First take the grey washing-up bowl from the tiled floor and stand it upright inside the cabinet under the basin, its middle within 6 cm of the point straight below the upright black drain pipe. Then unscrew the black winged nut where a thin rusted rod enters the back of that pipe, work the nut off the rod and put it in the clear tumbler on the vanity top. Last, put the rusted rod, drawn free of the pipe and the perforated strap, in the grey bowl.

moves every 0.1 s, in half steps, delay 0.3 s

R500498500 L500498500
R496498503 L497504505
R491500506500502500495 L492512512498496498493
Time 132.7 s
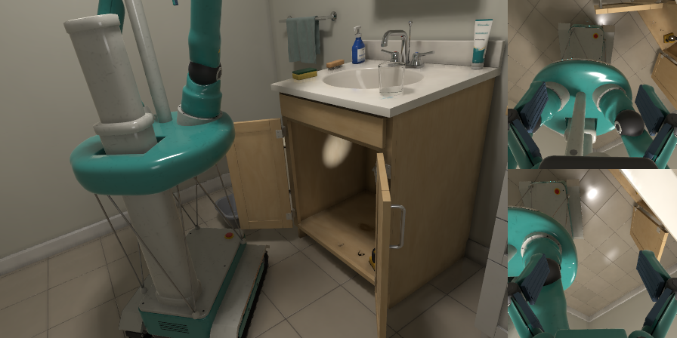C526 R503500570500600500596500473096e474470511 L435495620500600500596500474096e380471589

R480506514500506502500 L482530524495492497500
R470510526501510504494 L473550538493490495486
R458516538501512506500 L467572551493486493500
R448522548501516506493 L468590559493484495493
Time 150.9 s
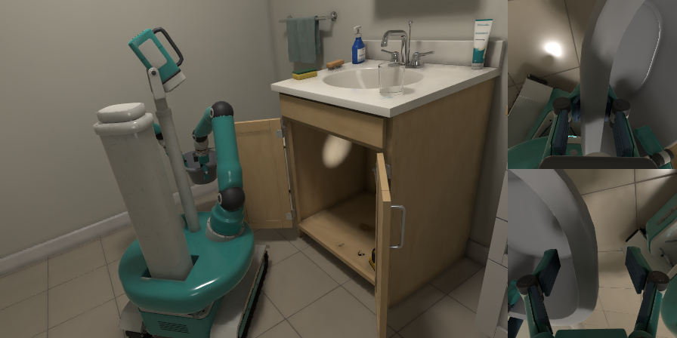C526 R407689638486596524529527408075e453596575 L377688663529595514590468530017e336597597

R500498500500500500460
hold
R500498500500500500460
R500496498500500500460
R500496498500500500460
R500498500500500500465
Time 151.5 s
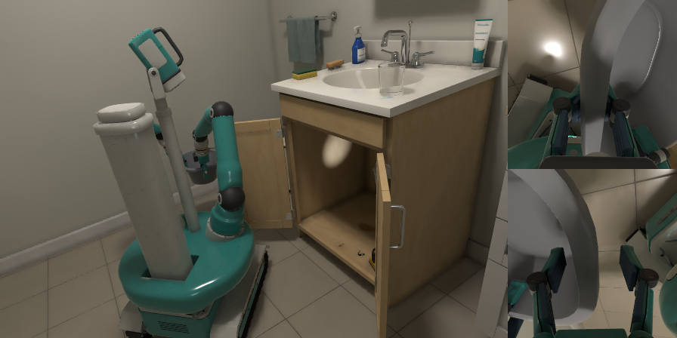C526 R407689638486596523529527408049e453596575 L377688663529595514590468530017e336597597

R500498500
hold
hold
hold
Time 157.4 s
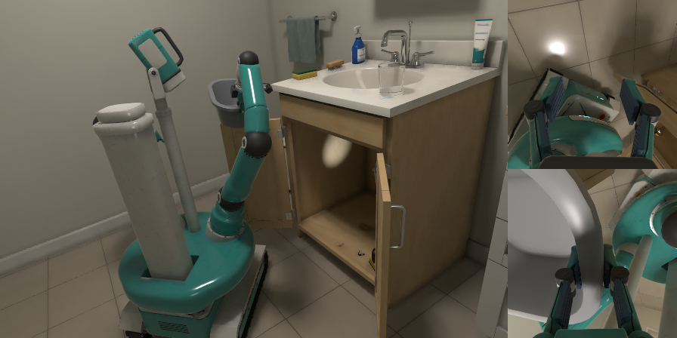C526 R474601563475587542511546412019e486606494 L356664661529595514590468530065e330593583

R528588444474538491500
R527582462473540489500
R531574480475540486500
R535568491479542484500
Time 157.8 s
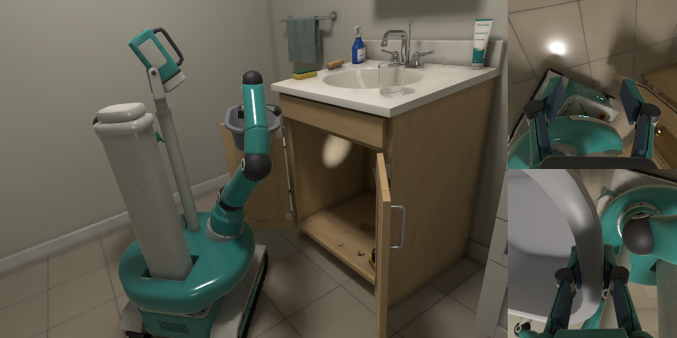C526 R481623546490596527484526405019e482615479 L356664661529595514590468530065e330593583

R539566503480542481500
R543566512482542481500
R549572523482542481500
R557580530484542483500
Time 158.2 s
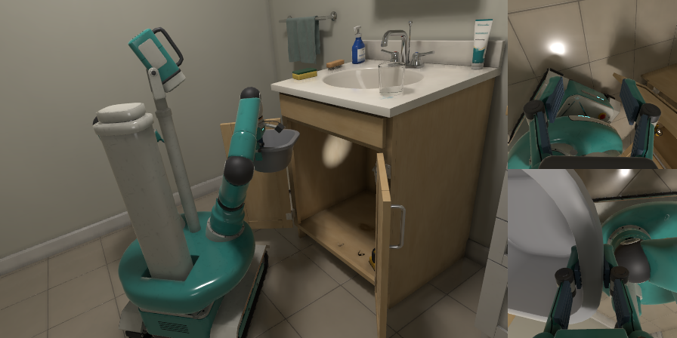C526 R488637544505599511460512409019e468612476 L356664661529595514590468530065e330593583

R564588539491538485500
R569594544495534487500
R571596542502528489500
R571598540507524493500
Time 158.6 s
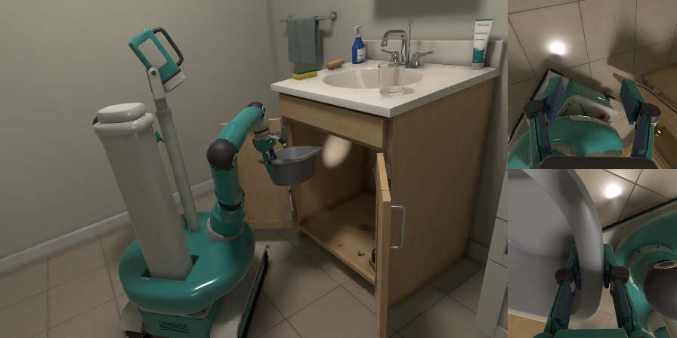C526 R501658551517598493432506427019e457599490 L356664661529595514590468530065e330593583

R570598536509520496500
R571602533512516498500
R573602529512514500500
R572602527513514502500
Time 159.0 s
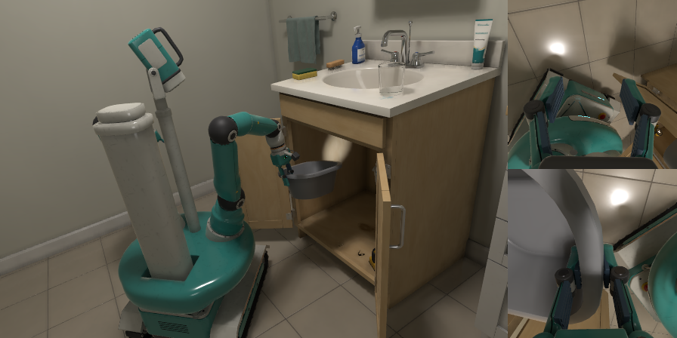C526 R516681559517598492420509440019e464590512 L356664661529595514590468530065e330593583

R572602523513512502500
R571604521512510500500
R571604521512508500500
R573602521512506500500
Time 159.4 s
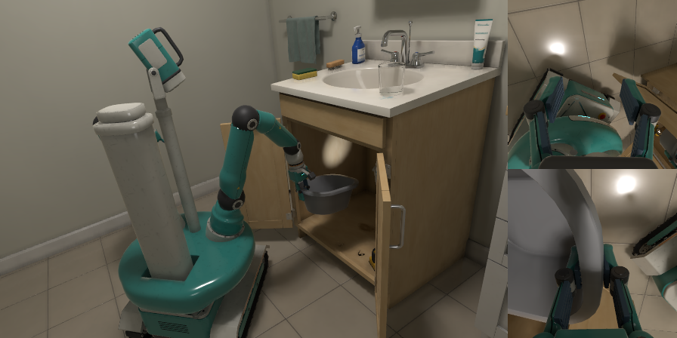C526 R531704563512599498414509449019e484593530 L356664661529595514590468530065e330593583

R577598522510506498500
R580592526509506496500
R579576530507504495500
R577556532507502493500
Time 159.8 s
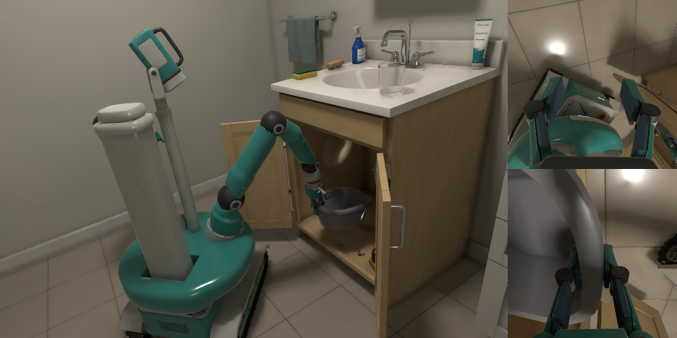C526 R544725567510599503412510454019e507607541 L356664661529595514590468530065e330593583

R578532534506502491500
R576516537504500489500
R576508538504500489500
R575506539504500489500
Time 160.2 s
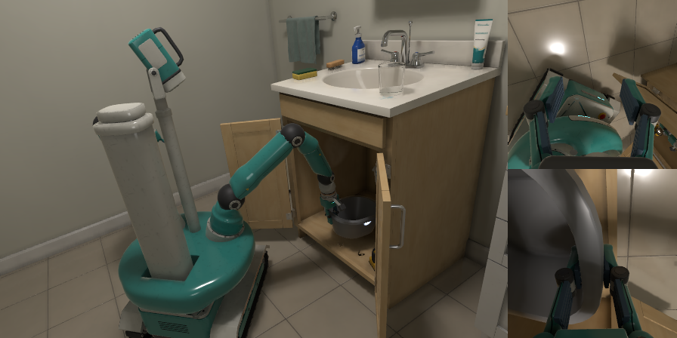C526 R560739573511599506410512457019e519622546 L356664661529595514590468530065e330593583

R574506537506500489500
R572506537
R572506535504498491500
R572506535504498489500
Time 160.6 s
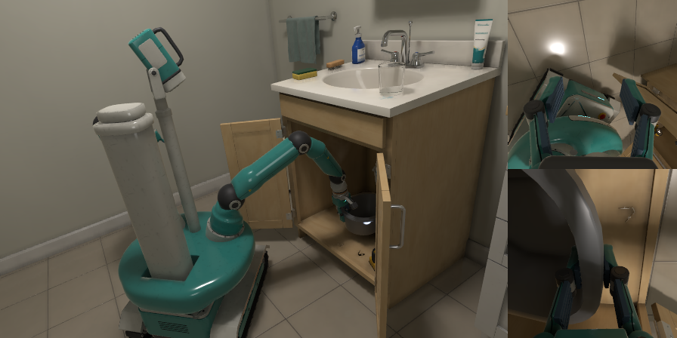C526 R577742581516598508411517458019e525631551 L356664661529595514590468530065e330593583

R569506534504500489500
R561510531504500491500
R539516521
R518522509503500493500
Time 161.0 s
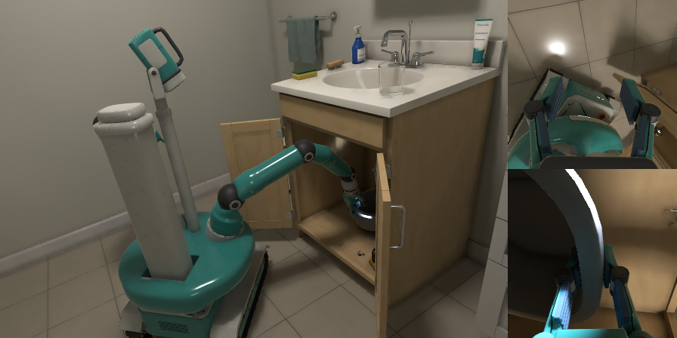C526 R590744587518598509412520458019e529644555 L356664661529595514590468530065e330593583

R507524503
R502524502
R500522502
R500518500
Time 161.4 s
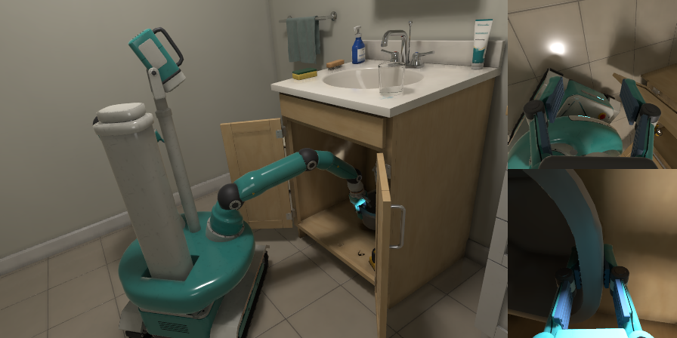C526 R595750590520597510412523458019e531652558 L356664661529595514590468530065e330593583

R500512500501500496500
R498512498
hold
hold
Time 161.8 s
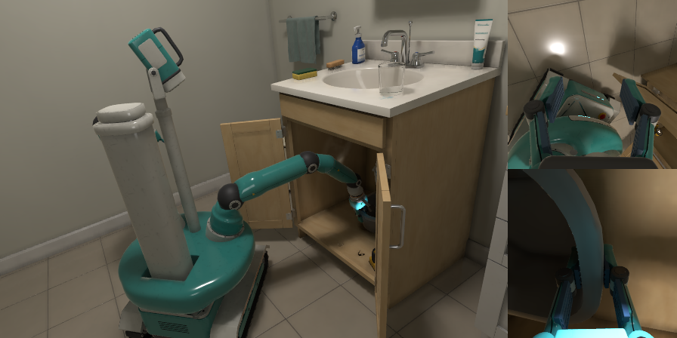C526 R596753590522597512413525458019e531654558 L356664661529595514590468530065e330593583

R500498500502500500500
hold
R500498500500500498500
hold
R500496500502500500500
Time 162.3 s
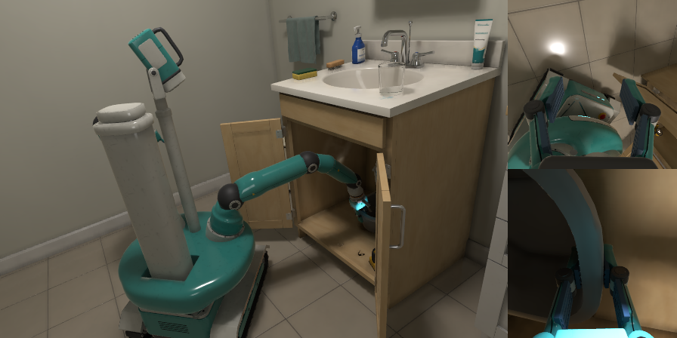C526 R596753590521597512413525458019e531654557 L356664661529595514590468530065e330593583

hold
hold
hold
R500496500
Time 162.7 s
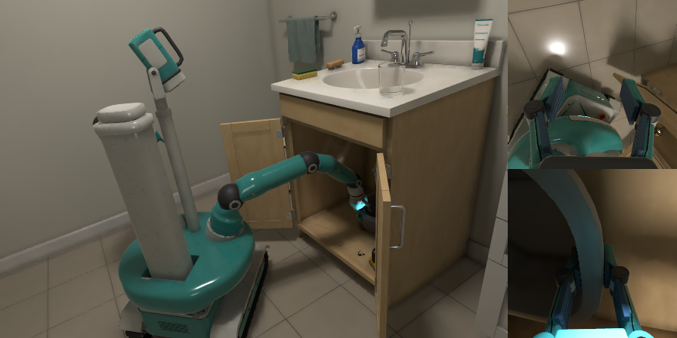C526 R595753590521597512412524458019e531654557 L356664661529595514590468530065e330593583

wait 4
R500498500500500500540
R500498500500500500540
R500498500502500500540
R500498500502500500540
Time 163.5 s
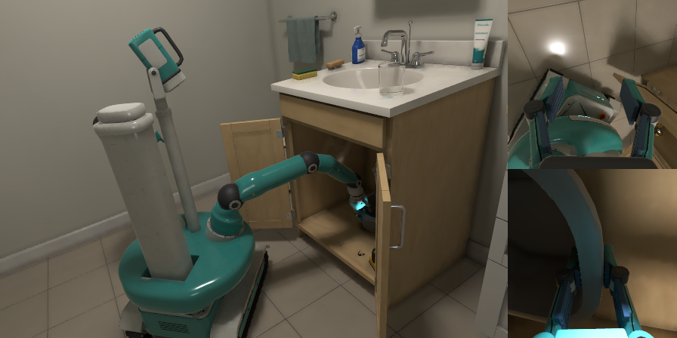C526 R595753590521597512412524458020e531655558 L356664661529595514590468530065e330593583

R500498500500500500536
hold
R500498500
hold
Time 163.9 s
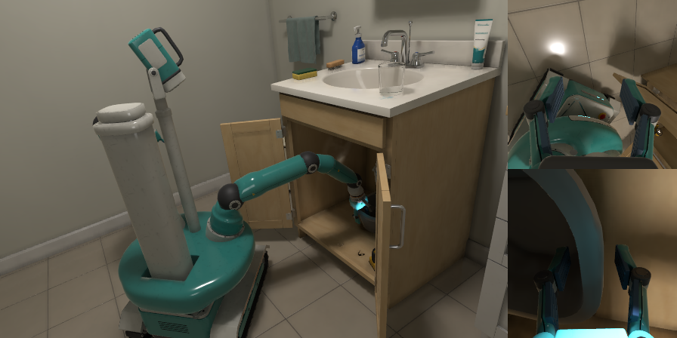C526 R595753590521597512412524458066e531655557 L356664661529595514590468530065e330593583

R500496498500500498500
R497496496498500498500
R493480495498500498500
R487454494
